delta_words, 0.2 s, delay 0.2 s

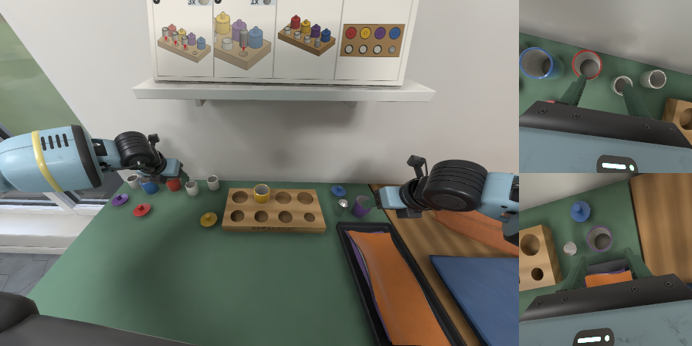R 349 407 310, 2 89 46, 100 0 -3, 66. L -296 424 442, 1 89 46, 100 0 -3, 67. Base. Head 8 42. Camera 506, 0 67 74, 100 0 0

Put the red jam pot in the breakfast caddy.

R up 1 tipaway 0 L left 38 down 5 away 18 tipaway 0 B500500500
